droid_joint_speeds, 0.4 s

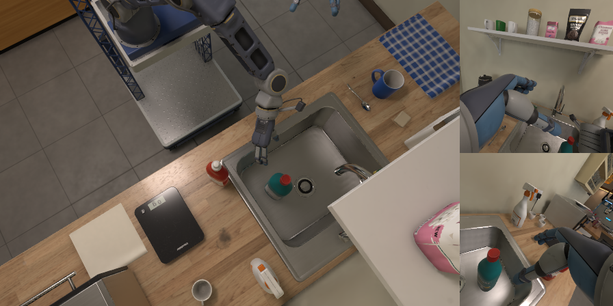R joints -19 44 5 92 104 -46 -31, 822 -8 216, 40 8 -91, 45 -88 12, 75, tips 13 -5 105, 20 83 105, 5 83 106, -9 34 55. L joints 21 -8 -9 138 123 41 -75, 625 218 476, 68 -60 -42, -71 -67 -21, 81, tips 13 10 103, 18 -89 104, 3 -89 105, -11 -90 102. Torso joints 707. Camera 960 -248 1109, -21 15 -97, 54 84 1

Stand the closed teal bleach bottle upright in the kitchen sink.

[0.00, -0.06, 0.01, 0.05, 0.01, -0.01, 0.00, 0.07, 0.000, 0.000, 0.000, 0.000, 0.000, 0.000, 0.000, 0.000, 0.000, 0.000, 0.000, 0.000, 0.00, 0.00, 0.00, 0.00, 0.00, 0.00, 0.00, 0.00, 0.000, 0.000, 0.000, 0.000, 0.000, 0.000, 0.000, 0.000, 0.000, 0.000, 0.000, 0.000, 0.000]
